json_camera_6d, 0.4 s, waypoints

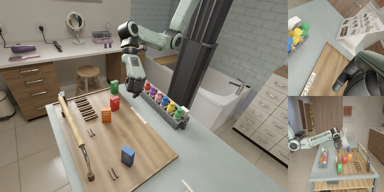R -53 -18 662, -26 81 53, 46 59 -67, 12, tips 19 34 149, 21 78 150, 8 53 90, -14 48 79. Base. Camera 527, 12 -79 -61
{"arm": {"position": [-0.053, -0.018, 0.662], "rotation": [0.850, -0.073, 0.522, 0.460, 0.587, -0.666], "gripper": 0.012, "thumb": [0.019, 0.034, 0.149], "index": [0.021, 0.078, 0.150], "middle": [0.008, 0.053, 0.090], "ring": [-0.014, 0.048, 0.079]}, "base": [0.000, 0.000, 0.000]}

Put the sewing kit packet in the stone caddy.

{"arm": {"position": [-0.123, -0.022, 0.678], "rotation": [0.750, -0.265, 0.606, 0.639, 0.527, -0.560], "gripper": 0.013, "thumb": [0.019, 0.034, 0.149], "index": [0.020, 0.079, 0.150], "middle": [0.008, 0.053, 0.089], "ring": [-0.014, 0.049, 0.079]}, "base": [0.000, 0.000, 0.000]}
